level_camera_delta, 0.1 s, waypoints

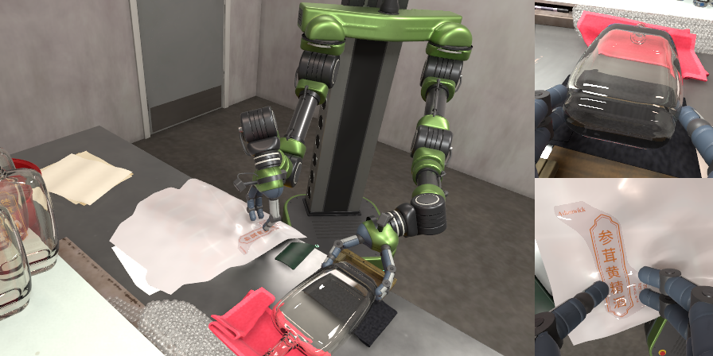R 31 609 743, -7 100 -3, -51 -1 86, 27, tips 0 -23 146, 12 22 147, -12 22 146. L 222 598 559, -55 35 -76, -81 0 59, 103, tips 0 60 146, 12 -59 147, -12 -60 147. Camera 1403, 4 55 84, 100 -7 0

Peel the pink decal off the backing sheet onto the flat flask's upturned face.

R500501499503502497500t500500500i500500500m500500500 L500500500500500500486t500491501i500506502m500510502
